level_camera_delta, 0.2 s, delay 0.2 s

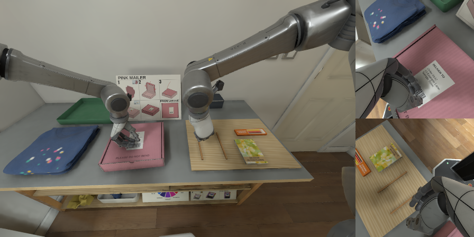R 93 347 373, -7 67 74, 41 70 -59, 24, tips 15 30 134, 25 70 135, 6 71 135, -11 71 131. L -204 438 371, 50 87 6, 86 -50 9, 11, tips 16 -37 135, 25 -64 135, 6 -64 135, -11 -65 131. Base. Head -5 39. Camera 538, 0 63 77, 100 0 0

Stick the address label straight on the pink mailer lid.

R500500501500500500502t500498500i500502500m500502500r500502500 L495495499500500500502t500501499i500499500m500498500r500499500 B500500500
